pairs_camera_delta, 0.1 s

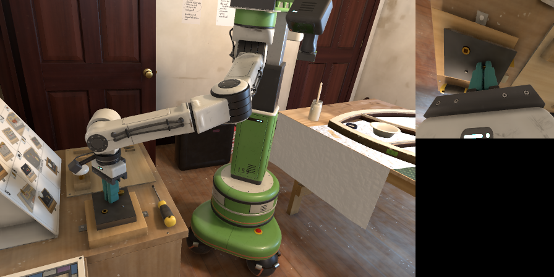R -280 168 827, -7 90 43, -79 -32 53, 8. Base. Camera 592, 8 -90 -43

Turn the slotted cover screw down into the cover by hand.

position x=+0 y=-1 z=+0 rotation rx=+0.1 ry=-0.1 rz=-0.1 grip=+15 | base forward=+0 left=+0 turn_left=+0.0
